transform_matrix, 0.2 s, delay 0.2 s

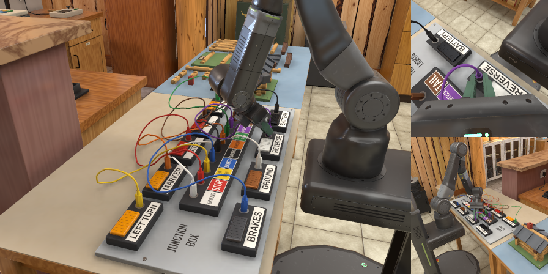R 293 -98 55, -46 -46 -76, -71 70 0, 13. Base. Camera 181 868 532, 26 -85 -46, -95 -30 0
matrix: -0.538 -0.710 -0.455 0.293 -0.541 0.704 -0.460 -0.098 0.647 -0.001 -0.763 0.055; gripper: 0.013
base: 0.000 0.000 0.000

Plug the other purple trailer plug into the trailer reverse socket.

matrix: -0.541 -0.709 -0.453 0.292 -0.545 0.705 -0.454 -0.098 0.641 0.001 -0.768 0.050; gripper: 0.000
